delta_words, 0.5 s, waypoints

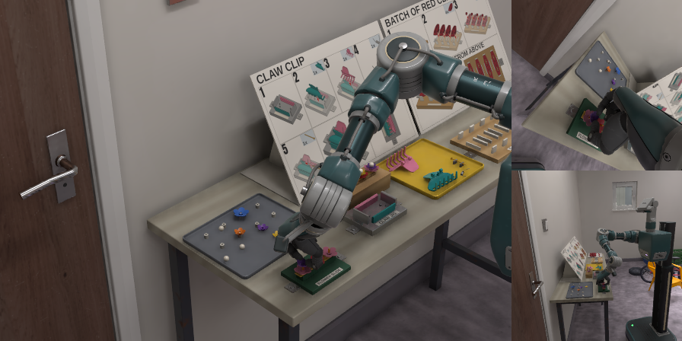R 76 1017 1282, 26 96 10, -64 10 76, 4, tips 18 32 107, 18 60 108, 7 43 69, -10 41 61, -22 40 55. Camera 1056, -1 53 85, 100 2 0

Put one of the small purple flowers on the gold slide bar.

R down 3 tipaway 0 close 3t500501499i500498499m500500500r500500500l500500500
